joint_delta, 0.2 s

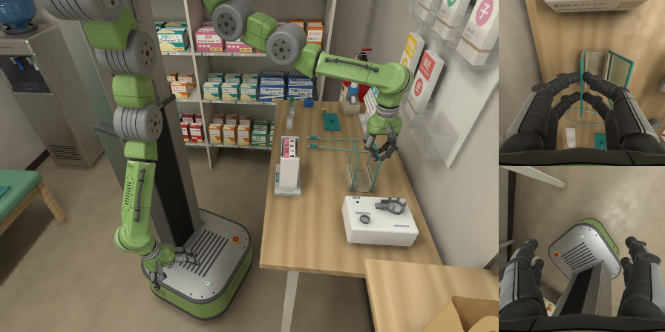R joints 74 -29 29 41 33 -63 59, 161 -272 604, 17 23 -96, -58 -76 -29, 126, tips 18 -74 147, 18 74 147, -18 74 147, -18 -74 147. L joints 3 30 30 26 28 -97 46, 650 236 903, 8 3 -100, -94 -34 -8, 0, tips 19 7 147, 18 -9 147, -18 -8 148, -18 8 147. Torso joints 824. Base. Camera 637 -603 1508, -36 66 -66, 89 46 -3

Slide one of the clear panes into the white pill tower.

Rt500500500i500500500m500500500r500500500 L500495511502505489505499t500492495i500511495m500513493r500488493 B500500500
